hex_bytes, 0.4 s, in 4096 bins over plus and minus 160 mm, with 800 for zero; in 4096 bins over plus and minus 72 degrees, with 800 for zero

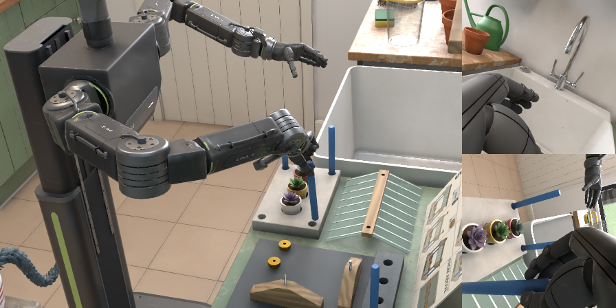R 99 858 1277, 45 89 6, -10 -2 100, 10, tips 13 26 104, 21 48 105, 6 49 105, -8 35 49, -18 35 44. L 144 837 1739, 50 43 -76, -86 12 -50, 81, tips 13 10 103, 18 -89 104, 3 -90 105, -11 -90 102, -24 -88 86. Base. Camera 1043, -5 53 84, 100 8 0

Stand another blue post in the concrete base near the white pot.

83080085880D8547FBFFF800800800800800800800800800800800800800800800800800800800800800000800800800800800800800800800800800800800800800800800800
